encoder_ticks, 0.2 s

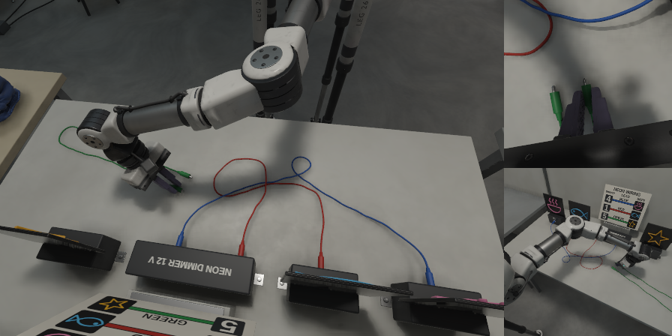R joints 4 91 105 79 -83 -100 22, 704 -304 18, 12 44 -89, 96 -27 0, 11. Torso joints 632. Base. Camera 930 -28 626, -45 -12 -89, -15 99 -5
2095,3081,3247,2948,1099,911,2304,11,632,0,0,2048

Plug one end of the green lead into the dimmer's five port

2093,3086,3244,2949,1097,908,2306,0,632,0,0,2048
